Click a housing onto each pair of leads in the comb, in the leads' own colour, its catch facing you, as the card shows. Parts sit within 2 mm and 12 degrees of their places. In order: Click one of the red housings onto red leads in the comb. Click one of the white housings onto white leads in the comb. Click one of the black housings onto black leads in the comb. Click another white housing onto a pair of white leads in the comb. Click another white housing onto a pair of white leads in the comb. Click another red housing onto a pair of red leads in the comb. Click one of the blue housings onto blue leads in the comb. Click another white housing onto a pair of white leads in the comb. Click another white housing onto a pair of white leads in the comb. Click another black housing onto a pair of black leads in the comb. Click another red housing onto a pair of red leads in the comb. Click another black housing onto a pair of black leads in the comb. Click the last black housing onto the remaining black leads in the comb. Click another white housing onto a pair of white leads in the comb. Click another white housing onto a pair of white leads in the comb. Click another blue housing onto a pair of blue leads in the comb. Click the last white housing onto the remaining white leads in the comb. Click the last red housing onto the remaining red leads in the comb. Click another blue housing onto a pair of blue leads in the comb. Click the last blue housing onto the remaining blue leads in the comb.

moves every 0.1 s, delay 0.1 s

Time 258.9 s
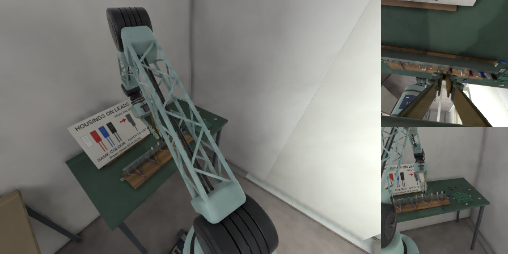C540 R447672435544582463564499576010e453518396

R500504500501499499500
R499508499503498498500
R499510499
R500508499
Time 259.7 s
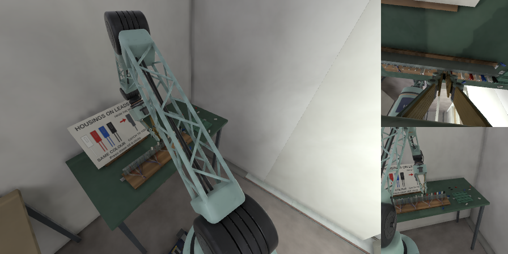C540 R447677434546582466563496578010e450520396

hold
hold
R500505500
R500510500
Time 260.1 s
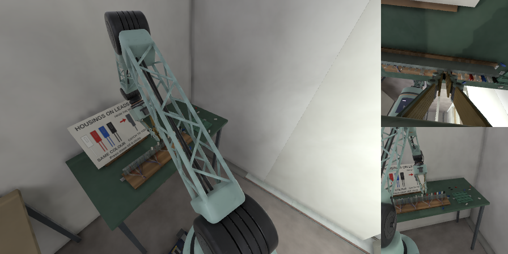C540 R446677434546582466563497578010e450520396

R500514500
R500514500
R500512500
hold
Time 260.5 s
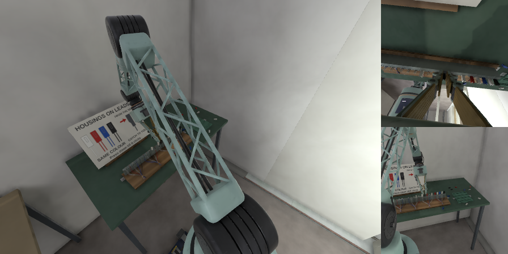C540 R446680435547581465563497578010e449524398

hold
R501503499
R501499499
R501498499
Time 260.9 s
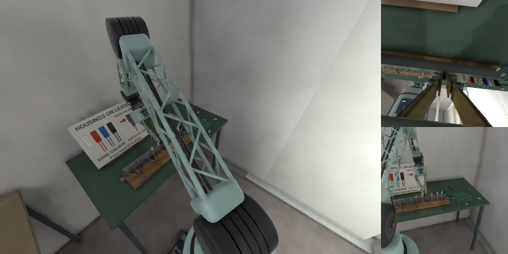C540 R446681435547581465563497578010e449524397

hold
hold
R500499500499500498510
R500499500499500499504
